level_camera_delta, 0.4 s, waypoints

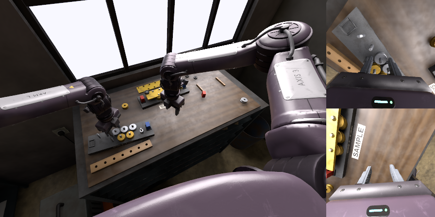R 50 552 421, 7 99 8, 76 0 -65, 53. L -243 593 321, 0 100 0, 36 0 93, 45. Base. Camera 659, 0 79 61, 100 0 0

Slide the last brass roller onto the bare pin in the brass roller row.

R599506529505497496500 L501470519502511504505 B500500500
